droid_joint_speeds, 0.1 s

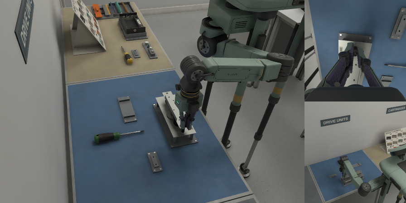R joints -109 101 77 108 76 99 82, 500 370 103, 0 0 -100, 99 11 0, 8. Torso joints 590. Base. Camera 831 999 814, -23 -72 -66, -96 28 2

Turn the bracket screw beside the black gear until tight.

[0.05, 0.01, 0.05, -0.06, 0.01, -0.02, 2.17, 1.00, 0.004, 0.000, 0.000, 0.00]
